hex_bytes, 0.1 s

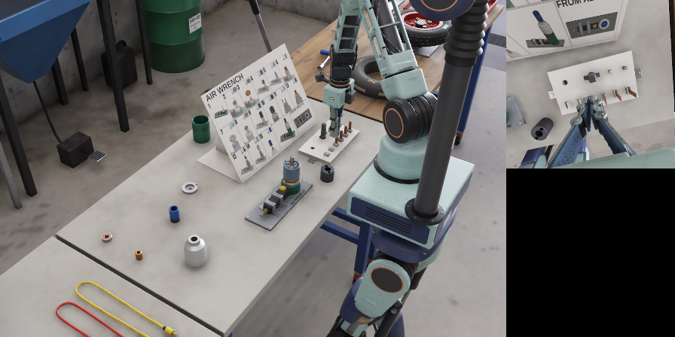R 257 1139 1595, 0 100 0, 55 0 83, 2. Base. Camera 2029, -1 63 78, 100 1 0

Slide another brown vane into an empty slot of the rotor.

8008027C9800800800FFF800800800
